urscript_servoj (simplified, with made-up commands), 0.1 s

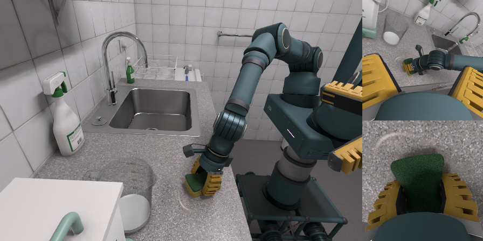R joints -41 81 6 63 137 -40 50, 537 313 927, 28 12 -95, 39 -92 0, 47. L joints 52 -1 -9 121 69 67 72, 392 457 1232, 84 -42 -35, -27 -87 40, 87. Torso joints 192. Camera 613 709 1376, -1 -86 -52, -100 -2 4
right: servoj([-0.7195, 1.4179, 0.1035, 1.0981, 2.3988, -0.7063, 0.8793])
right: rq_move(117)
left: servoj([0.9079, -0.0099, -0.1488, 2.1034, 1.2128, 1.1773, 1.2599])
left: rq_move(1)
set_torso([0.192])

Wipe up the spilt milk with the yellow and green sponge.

right: servoj([-0.6568, 1.3648, 0.0816, 1.1860, 2.3884, -0.6568, 0.8472])
right: rq_move(126)
left: servoj([0.9071, -0.0086, -0.1481, 2.1038, 1.2138, 1.1752, 1.2593])
